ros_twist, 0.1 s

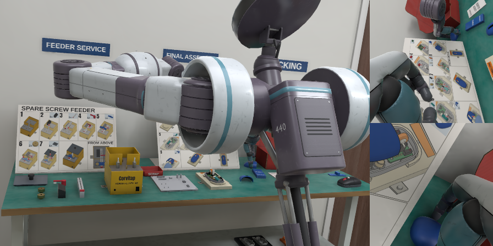R 866 -478 21, -10 -18 -98, 86 -50 0, 35, tips 21 19 153, 21 96 155, 9 54 93. L 786 -15 276, 40 12 -91, -32 95 -2, 3, tips 24 -42 133, 26 -75 135, 9 -54 92. Base. Camera -741 604 563, 90 -39 -19, -38 -92 9

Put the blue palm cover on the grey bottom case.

right_twist: {linear: {x: 0.000, y: 0.000, z: 0.000}, angular: {x: 0.00, y: 0.00, z: 0.00}}
right_gripper: {position: 0.017}
right_thumb: {thumb_x: 0.007, thumb_y: 0.030, thumb_z: -0.009}
right_index: {index_x: 0.012, index_y: -0.031, index_z: -0.008}
right_middle: {middle_x: 0.000, middle_y: -0.001, middle_z: -0.013}
left_twist: {linear: {x: 0.000, y: 0.000, z: 0.000}, angular: {x: 0.00, y: 0.00, z: 0.00}}
left_gripper: {position: 0.003}
left_thumb: {thumb_x: 0.000, thumb_y: 0.000, thumb_z: 0.000}
left_index: {index_x: 0.000, index_y: 0.000, index_z: 0.000}
left_middle: {middle_x: 0.000, middle_y: 0.000, middle_z: 0.000}
cmd_vel: {linear: {x: 0.000, y: 0.000}, angular: {z: 0.00}}
